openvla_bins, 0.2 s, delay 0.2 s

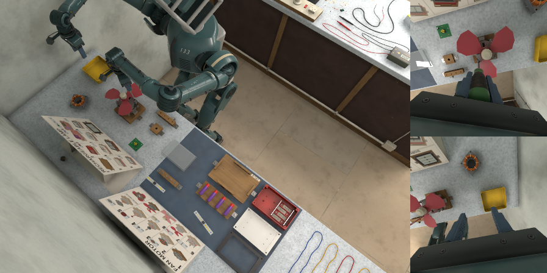R -602 -405 1405, 0 40 92, -76 -59 26, 56. L -366 -243 1384, 0 40 92, -40 -84 37, 29. Base. Camera 1422, 0 -40 -92

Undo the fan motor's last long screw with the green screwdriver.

128 128 128 128 128 128 129 128 127 128 128 164 212 2 128 128 128
